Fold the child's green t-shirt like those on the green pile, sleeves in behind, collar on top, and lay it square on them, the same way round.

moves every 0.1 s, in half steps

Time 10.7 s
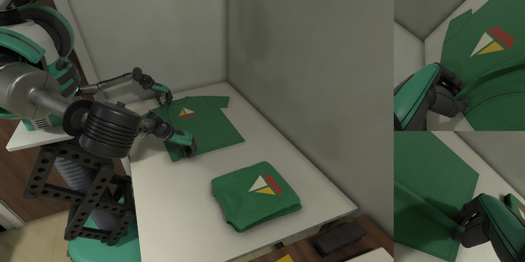C538 R473651412500600500595500532012t515531625i521557625m504558625r488559622l472559609e452557332 L442651511501600500405501468015t515470625i521441626m504440625r488441622l472440609e336607484

Rt500506500i500494500m500495500r500494500l501495500 Lt500495500i500506500m500505500r500505500l500505500
Ri500495500m500495500r500494500l500495500 Lt500494500i500507500m500505500r500505500l500505500
Rt500505500i500494500m500495500r500494500l500495500 Lt499494500i500507499m500505500r500505500l500505500
Rt500507500i500494499m500495500r500494500l500495500 Lt499494500i500508499m500505500r500506500l501505500
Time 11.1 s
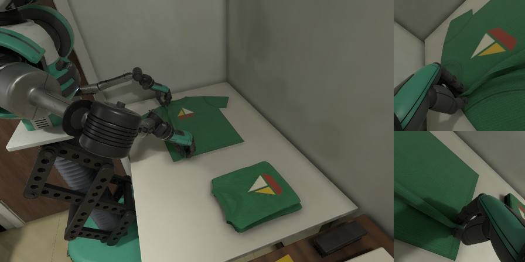C538 R473651412500600500595500532003t515534625i521552626m504552625r488551622l472553609e452557332 L442651511501600500405501468005t515466625i521447626m504446626r488447622l472446609e336607484

Rt500508499m500495500r500495500l500495500 Lt499493499i500507498m500506499r500506500l501505500
Rt500503499m500494500 Lt500496499m500506499l500504500
Rt502519494i499489496m500495498 Lt500494498i500503499m500504499
Rt503533486i498482492m501492495 Lt501479493i499510496m500504497
Rt505544477i497477488m501490493 Lt503466486i498517493m501507496
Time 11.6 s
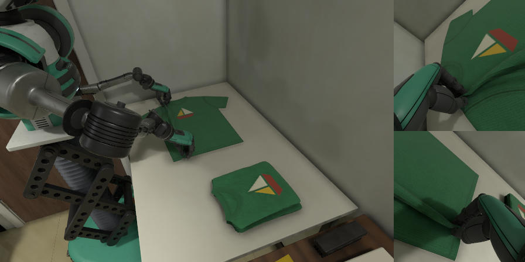C538 R473651412500600500595500532000t515535626i521551626m504550626r488547622l472549609e452557332 L442651511501600500405501468002t515467626i522450625m504449626r488452622l472451609e337607484

Ri497477489 Lt505456478i497522489m501510494
Rt506542478
hold
Rt506542478i497476488
Lt505459478
Lt505458478i498525488m501512494
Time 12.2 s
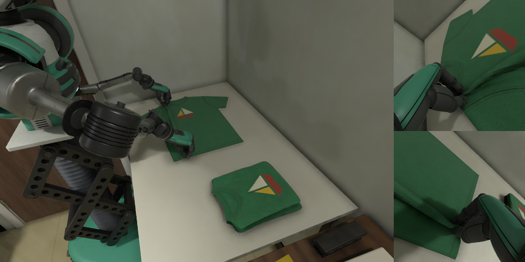C538 R473651412500600500595500532000t514537625i521551626m502550625r488547622l472549609e452557332 L442651511500600500405501468001t515464625i521448626m504448626r488452622l472451609e336607484

hold
hold
hold
hold
R504494499 L504494501
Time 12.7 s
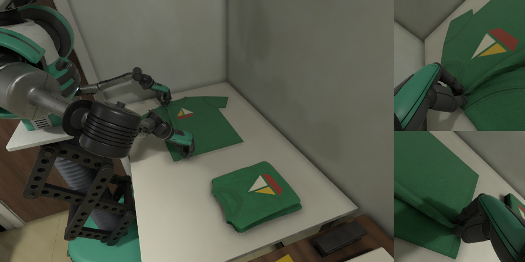C538 R473651412500600500595500532000t514537625i521551626m502550625r488547622l472549609e452557332 L442651511500600500405501468001t516464625i521448626m508448626r488452622l472451609e336607484

R508484499 L508484503
R512476502 L512474504
R512470504 L511470506
R512466504 L511466506
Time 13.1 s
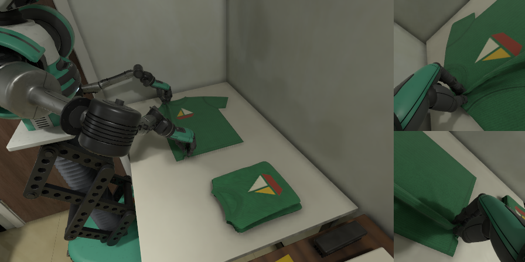C538 R475647412500600500595500532000t513538625i522551626m501551625r488547622l472549609e452554331 L444646512500600500405500468001t516464625i521448626m508448626r488453622l472451609e338607486

R514464504 L513464506
R518462504 L518462504
R519462507 L519460507
R523460507 L521460507
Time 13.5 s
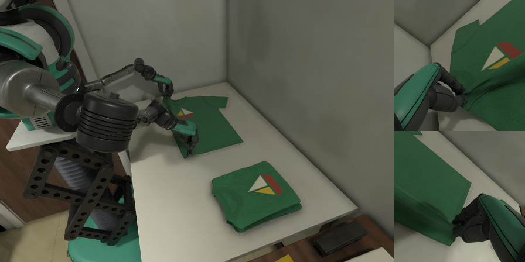C538 R478639413500600500595500532000t513538625i522551626m501551625r488547622l472549609e453550330 L447639513500600500405500468001t516464625i521448626m508448626r488453622l472451609e343607488

R521462507 L521462509
R514474504 L514474504
R504490502
R500498500
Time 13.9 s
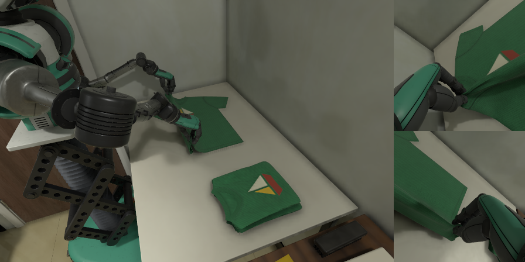C538 R481634414500600500595500532000t513538625i522551626m501551625r488547622l472549609e453548329 L450634514500600500405500468001t516464625i521448626m508448626r488453622l472451609e346607490

hold
hold
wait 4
R510482503 L509482505
R521466507 L521466509
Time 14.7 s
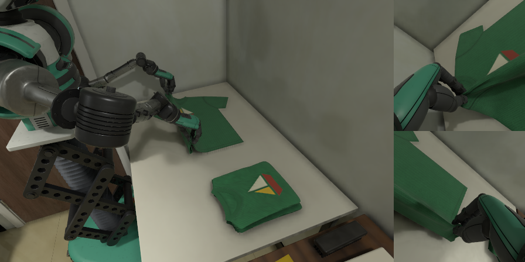C538 R482633415500600500595500532000t513538625i522551626m501551625r488547622l472549609e453547329 L450633514500600500405500468001t516464625i521448626m508448626r488453622l472451609e347607490

R529456510e504472501 L529456510
R529458510e505472505 L529458510
R529456510 L529456510
R529458510 L529458510
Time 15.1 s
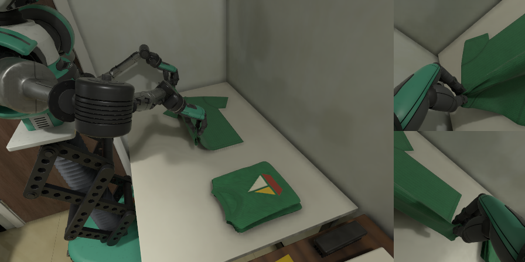C538 R488625417500600500595500532000t513538625i522551626m501551625r488547622l472549609e454542330 L456624516500600500405500468001t516464625i521448626m508448626r488453622l472451609e355606494

R531458510 L531458510
R533458510 L531460512
R533460510 L533460512
R533462510 L533462512
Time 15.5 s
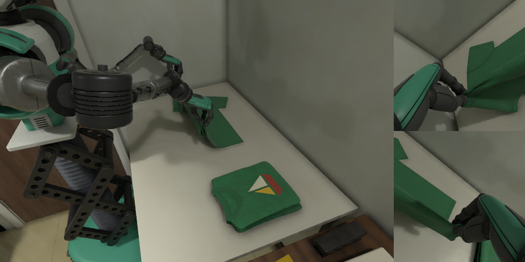C538 R494617419500600500595500532000t513538625i522551626m501551625r488547622l472549609e455539331 L463616518500600500405500468001t516464625i521448626m508448626r488453622l472451609e364603497

R533466512 L533466510
R531468510 L531468510
R531468510 L531468510
R529470510 L529470510
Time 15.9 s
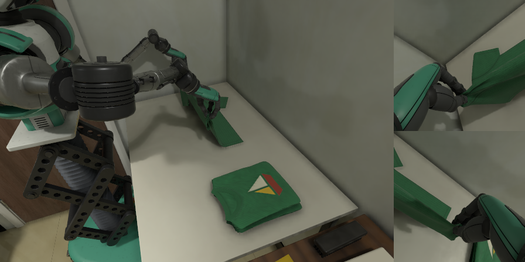C538 R501610421500600500595500532000t513538625i522551626m501551625r488547622l472549609e456536334 L469609520500600500405500468001t516464625i521448626m508448626r488453622l472451609e372600500

R529474510 L529474510
R527476510 L527476510
R523478509 L523480509
R519482507 L519482507
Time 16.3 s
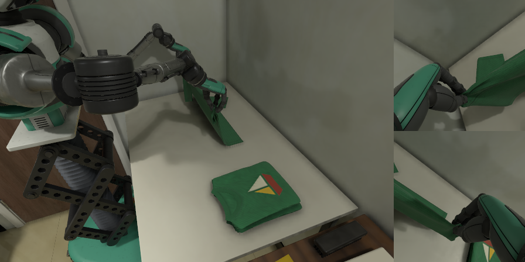C538 R506605423500600500595500532000t513538625i522551626m501551625r488547622l472549609e456534336 L475604522500600500405500468001t516464625i521448626m508448626r488453622l472451609e379597501

R512490504 L512488504
R504496501
hold
hold
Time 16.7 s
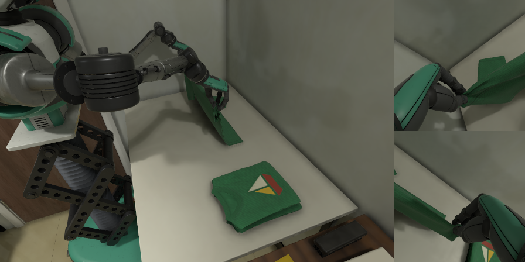C538 R508604423500600500595500532000t513538625i522551626m501551625r488547622l472549609e457534337 L476603523500600501405500468001t516464625i521448626m508448626r488453622l472451609e381596502

hold
hold
hold
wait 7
R500508500 L500510500
